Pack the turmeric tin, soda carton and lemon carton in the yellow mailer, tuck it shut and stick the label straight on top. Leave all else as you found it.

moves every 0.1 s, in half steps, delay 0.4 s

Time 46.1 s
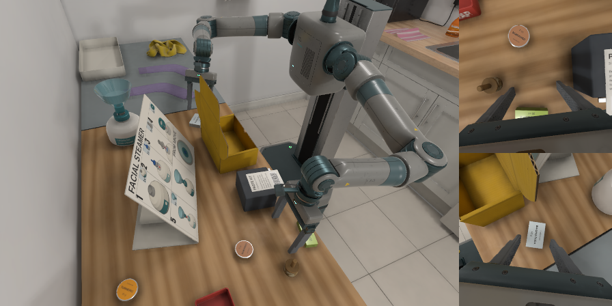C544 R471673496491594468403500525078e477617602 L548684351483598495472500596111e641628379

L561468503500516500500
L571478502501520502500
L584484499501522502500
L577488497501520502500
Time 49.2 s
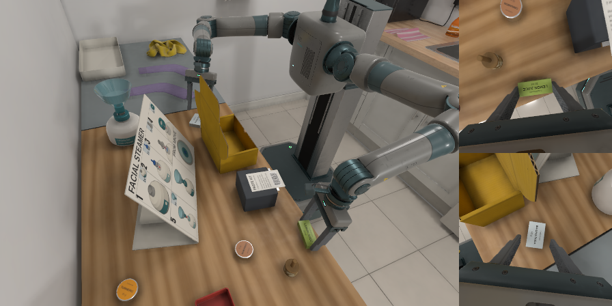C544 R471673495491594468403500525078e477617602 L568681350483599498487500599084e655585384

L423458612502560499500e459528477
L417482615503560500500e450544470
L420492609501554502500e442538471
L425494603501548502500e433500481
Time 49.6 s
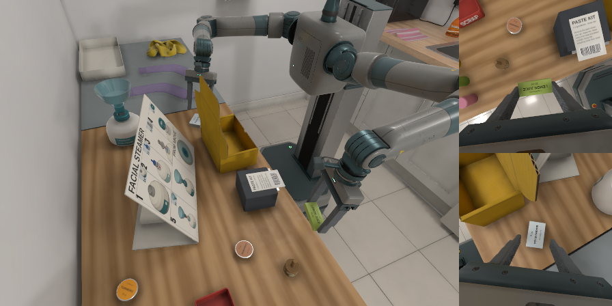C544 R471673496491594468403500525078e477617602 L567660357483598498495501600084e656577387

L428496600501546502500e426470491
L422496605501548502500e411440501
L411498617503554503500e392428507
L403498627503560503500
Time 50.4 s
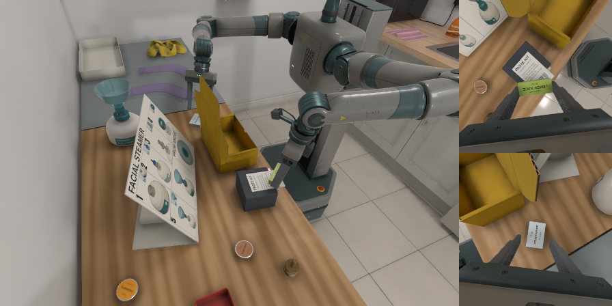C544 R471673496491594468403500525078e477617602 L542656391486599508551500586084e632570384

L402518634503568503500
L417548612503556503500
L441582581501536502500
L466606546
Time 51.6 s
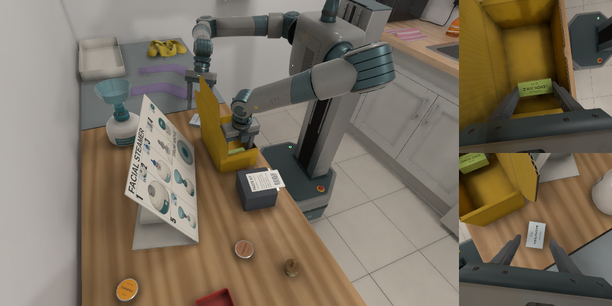C544 R471673496491594468403500525078e477617602 L512680429494598516593499537084e583568392

L501498502500500500512
hold
hold
hold
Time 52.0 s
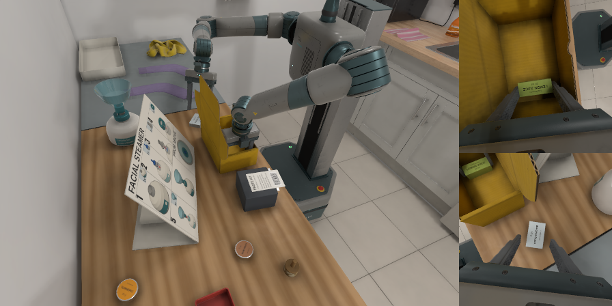C544 R471673496491594468403500525078e477617602 L512683429493598516593500537084e582569392

L501486502
L501440502
L503390500
L511354488498498504500
L526350469496494511500
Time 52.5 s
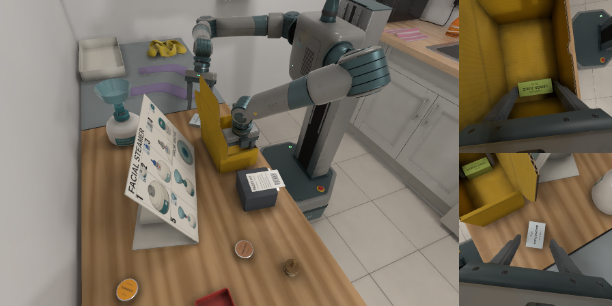C544 R471673496491594468403500525078e477617602 L512683429494598516593500537096e583569392

L547378438491484526500
L561410412487474540500
L566442402484470546500e698538460
L565462407486470544500
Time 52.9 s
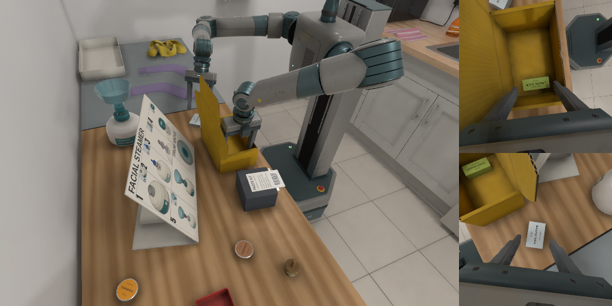C544 R471673496491594467403500525078e477617602 L513664428491598516592502538096e593562392

L560472413487474540500
L549480428489478533500
L536484444491484526500
L527488458493486519500
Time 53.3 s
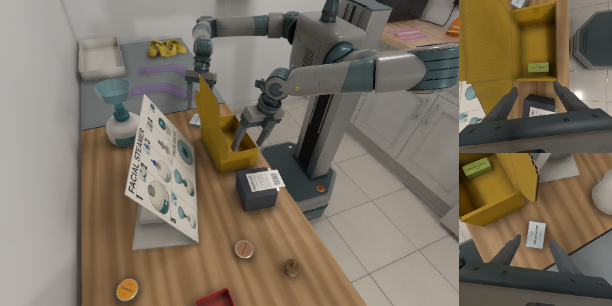C544 R472673495491594468403500525078e477617602 L523652413468594506583525550096e623566386

L522490465492488515500e551622485
L522490467493490514500
L521490469493490514500e512710489
L519490467495490515500e489728502
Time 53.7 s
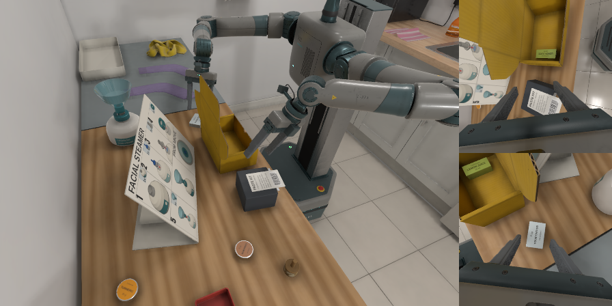C544 R471673496491594468403500525078e477617602 L529649403452588498572541556096e644585381

L521492466495490515500e486694515
L523488451493486519500e495670528
L525482422489478530500
L526476390487472540500
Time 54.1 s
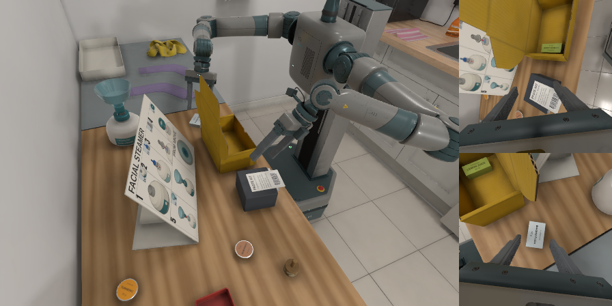C544 R471673496491594468403500525078e477617602 L532648397445583493565548559096e647617380

L514480363491480529500e507616544
L496486349496494511500e491534511
L465490350502508493500e474450473
L439496360505516488500
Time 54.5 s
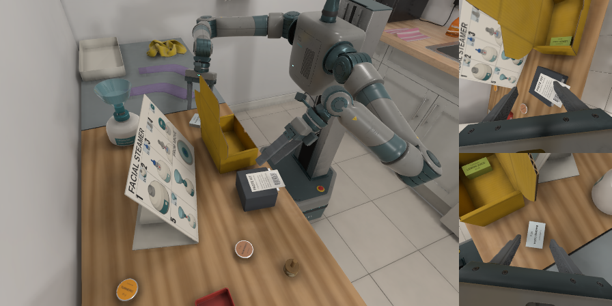C544 R471673496491594468403500525078e477617602 L535645387434573484551560562096e647645386

L434496382505514488500
L446496404503510492500
L457494423502506493500
L463496434500506494500
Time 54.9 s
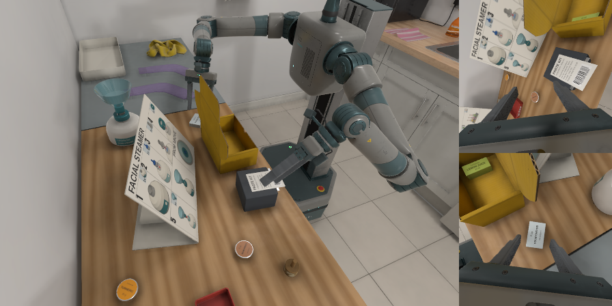C544 R471673496491594468403500525078e477617602 L531644365432572485550560562096e644646385

R500502500 L463496434502506493500e419496489
R499516496 L458498431502506493500e390524495
R496530490 L451498429505508493500
R497540487 L444500427503510492500
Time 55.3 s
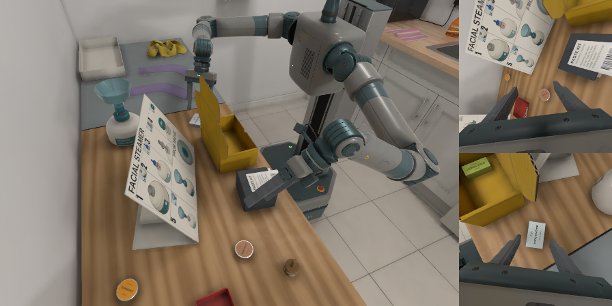C544 R471673496491594468403500525078e477617602 L522644351435576491557556560096e638631380

R497540487497502500500 L441498424503510492500
R498536489 L441498424502510490500
R498534491 L442496421502510490500
R499526493 L455496436
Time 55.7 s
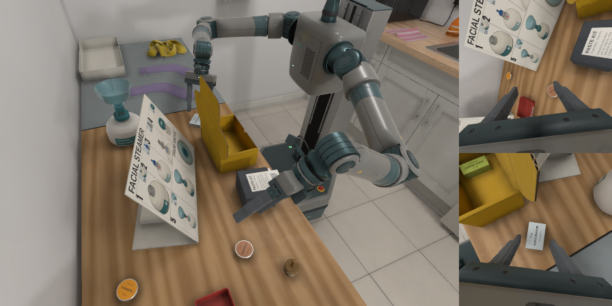C544 R471677494491594468403500525078e477619601 L515644339438578496562552559096e621634379

R499516496 L473498460500504494500
hold
hold
hold
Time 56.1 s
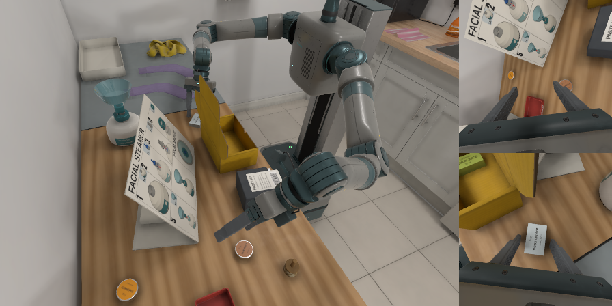C544 R470683492491594467404500526078e477623600 L505644327442581502568547556096e598627380

hold
R501498502500500500464
hold
hold
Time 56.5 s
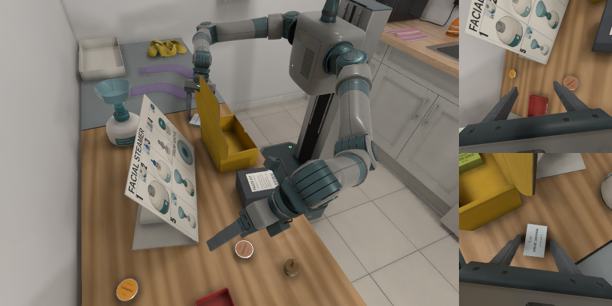C544 R470684492491594467404500526078e477623600 L504644325443582502569546555096e594624381

hold
R501486507
R506442522
R513392534500498500500e494434521
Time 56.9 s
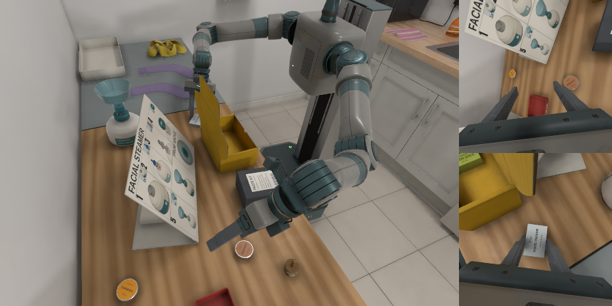C544 R470684492491594467404500526051e477623599 L503645325443582502569547555096e595624381

R528354532500494500500
R549352513500484500500
R576390465502462499500
R598434420500444500500
R610470383502438499500
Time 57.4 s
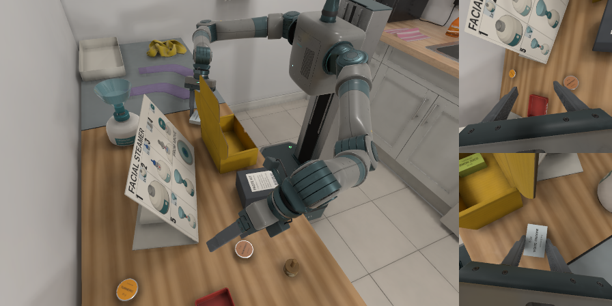C544 R471674495491594467403500526051e477616603 L503645325443582502569547555096e594625381

R611486366500442500500
R610496362500440500500
R605510368498438501500
R585548394497450500500
